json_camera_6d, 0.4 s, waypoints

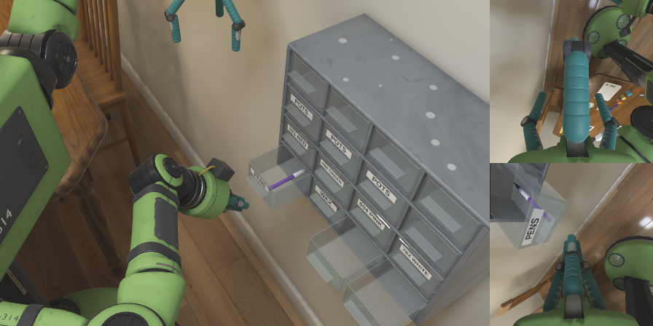R -9 78 912, 54 23 81, 20 90 -39, 2. L -57 -216 818, -1 64 77, -22 75 -62, 102. Camera 755, 1 -64 -77
{"right": {"position": [-0.009, 0.078, 0.912], "rotation": [0.816, -0.376, -0.439, 0.204, 0.898, -0.390], "gripper": 0.002}, "left": {"position": [-0.057, -0.216, 0.818], "rotation": [0.974, 0.177, -0.139, -0.225, 0.750, -0.622], "gripper": 0.102}}

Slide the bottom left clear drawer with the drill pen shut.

{"right": {"position": [0.017, 0.061, 0.923], "rotation": [0.824, -0.370, -0.430, 0.201, 0.899, -0.388], "gripper": 0.000}, "left": {"position": [-0.057, -0.216, 0.818], "rotation": [0.974, 0.177, -0.139, -0.225, 0.750, -0.622], "gripper": 0.102}}
